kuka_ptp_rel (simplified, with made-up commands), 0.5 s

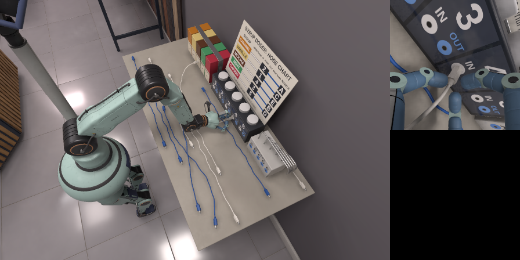R joints 4 50 111 -4 -51 61, 669 -35 59, 91 -1 -42, 20 -87 45, 21, tips 0 -19 133, 14 9 132, -16 9 132. Torso joints 318. Base. Camera 246 -564 1086, 20 45 -87, 91 -40 -1

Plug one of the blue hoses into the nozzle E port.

PTP_REL {A1 5.43, A2 -5.62, A3 10.44, A4 -2.37, A5 -5.53, A6 8.08}
GRIP(31.8)
